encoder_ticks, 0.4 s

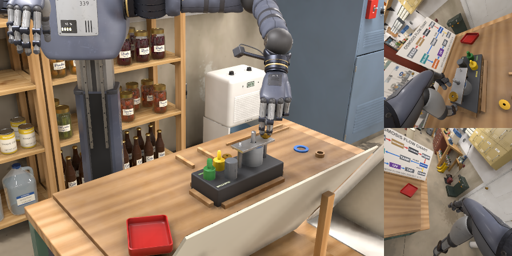R joints 113 21 -87 105 -103 91 -96, 507 -5 1224, 0 0 -100, 100 0 0, 96, tips 15 -12 123, 21 106 124, 4 106 125, -13 107 122, -28 104 102. L joints 77 94 -91 96 100 -40 -17, 465 531 996, 0 0 -100, -98 22 0, 46, tips 15 -17 124, 24 -77 125, 6 -77 125, -10 -40 66, -22 -39 60. Torso joints 763. Base. Camera 1510 294 1445, -92 4 -40, 4 100 0
3332,2290,1054,3246,872,3084,951,96,15,-12,123,21,106,124,4,106,125,-13,107,122,-28,104,102,2930,3122,1012,3138,3185,1587,1855,46,15,-17,124,24,-77,125,6,-77,125,-10,-40,66,-22,-39,60,763,0,0,2048

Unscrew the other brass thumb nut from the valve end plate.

3332,2290,1054,3245,872,3084,951,96,15,-12,123,21,106,124,4,106,125,-13,107,122,-28,104,102,2909,3112,995,3128,3192,1624,1844,30,15,-24,124,24,-68,125,6,-68,125,-10,-40,66,-21,-39,59,763,0,0,2048
